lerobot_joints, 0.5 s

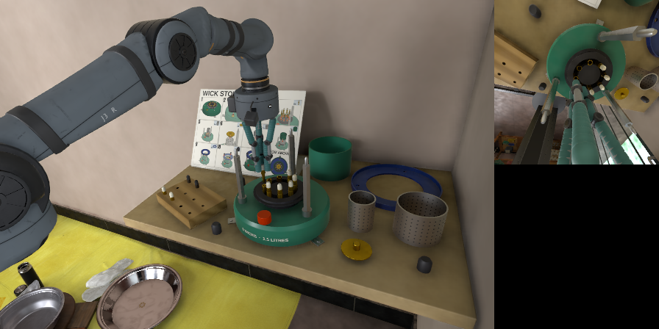R joints 7 1 65 38 -27 92 -96, 721 -97 162, 0 1 -100, 86 -50 0, 10. Torso joints 812. Base. Camera 119 -401 523, 77 45 -46, 45 -89 -11
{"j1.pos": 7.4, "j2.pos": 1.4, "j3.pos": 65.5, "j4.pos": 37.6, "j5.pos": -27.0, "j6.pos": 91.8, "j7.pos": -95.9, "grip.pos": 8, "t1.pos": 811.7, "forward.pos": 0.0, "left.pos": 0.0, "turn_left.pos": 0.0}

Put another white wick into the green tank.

{"j1.pos": 7.2, "j2.pos": 1.6, "j3.pos": 65.2, "j4.pos": 39.2, "j5.pos": -26.3, "j6.pos": 89.9, "j7.pos": -95.6, "grip.pos": 0, "t1.pos": 811.7, "forward.pos": 0.0, "left.pos": -0.1, "turn_left.pos": 0.0}
